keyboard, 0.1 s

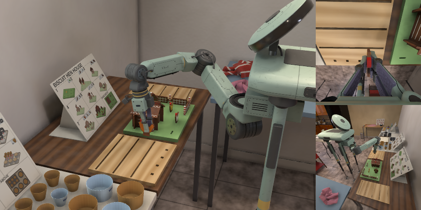R -40 806 1397, 17 98 -5, 32 0 95, 6. Base. Camera 926, 0 45 89, 100 -1 0

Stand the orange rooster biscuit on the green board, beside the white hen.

> d5 w6 e4 z2
